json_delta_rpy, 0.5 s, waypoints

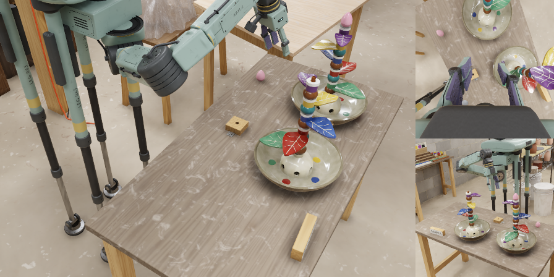R 636 229 343, 15 33 -93, 91 -41 1, 54. Base. Camera 1083 -851 998, -40 63 -67, 84 55 0

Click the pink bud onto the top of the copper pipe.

{"arm": {"position": {"x": -93.9, "y": 124.2, "z": -124.1}, "rotation": {"roll": 1.0, "pitch": 0.0, "yaw": -1.2}}, "base": {"forward": 0.1, "left": 0.0, "turn_left": 0.0}}
